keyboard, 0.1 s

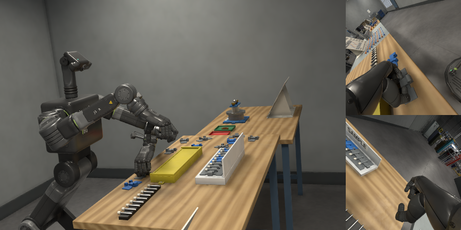R -75 349 1354, 0 100 0, 99 0 -13, 21, tips 17 22 106, 17 73 107, 6 44 74, -10 40 66, -22 39 60. L -198 580 1710, 0 100 -1, 45 1 89, 10, tips 17 -28 106, 18 -63 107, 6 -43 74, -10 -40 66, -21 -39 60. Base. Camera 580, -2 18 98, 99 11 0

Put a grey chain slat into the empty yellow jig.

L> x5 thumb 0 -3 -1 index 1 3 -1 middle 0 0 -2 ring 0 0 -2 little 0 0 -2
